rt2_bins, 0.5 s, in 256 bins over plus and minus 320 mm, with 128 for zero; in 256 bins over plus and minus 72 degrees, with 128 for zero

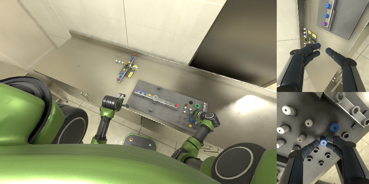R 411 -387 41, -6 -4 -100, -87 -49 7, 16, tips 0 -17 145, 12 15 147, -12 15 147. L 394 220 212, 77 0 -64, -64 0 -77, 13, tips 0 16 145, 12 -14 146, -12 -14 146. Base. Camera 94 15 941, 46 12 -88, 24 -97 0

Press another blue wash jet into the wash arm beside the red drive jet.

0 128 128 131 128 128 128 255 128 132 126 128 125 127 128 125 127 128 128 128 128 128 128 228 128 128 128 128 128 128 128 128 128 128 128 128
